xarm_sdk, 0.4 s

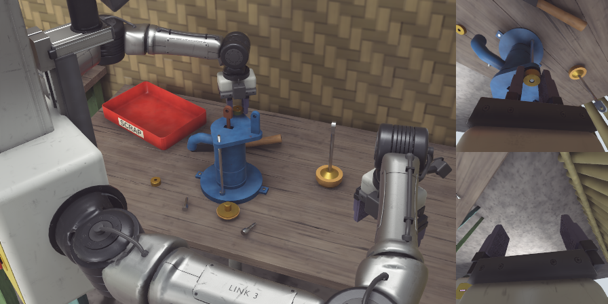R 461 -400 357, 0 0 -100, 0 -100 0, 94. L 619 226 218, 0 0 -100, 88 -47 0, 29. Base. Camera -156 -811 1083, 46 64 -62, 80 -60 -4
right.set_servo_cartesian([460.9, -400.5, 357.0, 179.9, 0.0, 0.0])
right.set_gripper_position(850)
left.set_servo_cartesian([619.2, 226.0, 218.4, -179.8, -0.1, 61.7])
left.set_gripper_position(260)
base.move(0.0, 0.0, 0.0)

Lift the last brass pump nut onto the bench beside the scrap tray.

right.set_servo_cartesian([461.0, -400.6, 357.1, 179.9, 0.0, 0.0])
left.set_servo_cartesian([618.9, 226.1, 220.5, -179.8, -0.1, 114.0])
left.set_gripper_position(170)
